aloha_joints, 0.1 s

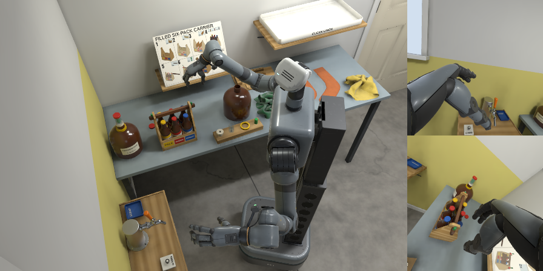R joints 23 43 6 124 51 -101 13, 544 -302 376, 1 0 -100, 96 28 1, 59, tips 17 9 124, 27 84 124, 6 84 125, -13 40 67. L joints -11 19 79 141 82 -87 32, 314 514 457, 70 -46 -55, -69 -64 -34, 96, tips 17 13 122, 29 -106 123, 6 -107 125, -18 -107 121. Torso joints 757. Base. Camera 160 993 1565, 17 -61 -77, -98 -20 -6
[-0.188, 0.329, 1.381, 2.463, 1.438, -1.519, 0.553, 1.00, 0.017, 0.013, 0.122, 0.029, -0.106, 0.123, 0.006, -0.107, 0.125, -0.018, -0.107, 0.121, 0.394, 0.745, 0.106, 2.156, 0.886, -1.756, 0.226, 0.61, 0.017, 0.009, 0.124, 0.027, 0.084, 0.124, 0.006, 0.084, 0.125, -0.013, 0.040, 0.067, 0.757, 0.000, 0.000, 0.000]

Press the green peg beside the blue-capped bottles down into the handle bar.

[-0.188, 0.330, 1.383, 2.465, 1.439, -1.520, 0.554, 1.00, 0.017, 0.013, 0.122, 0.029, -0.106, 0.124, 0.006, -0.107, 0.125, -0.018, -0.107, 0.121, 0.347, 0.882, 0.229, 2.150, 1.056, -1.749, 0.205, 0.63, 0.017, 0.009, 0.124, 0.027, 0.085, 0.124, 0.006, 0.085, 0.125, -0.013, 0.040, 0.067, 0.757, 0.000, 0.000, 0.000]
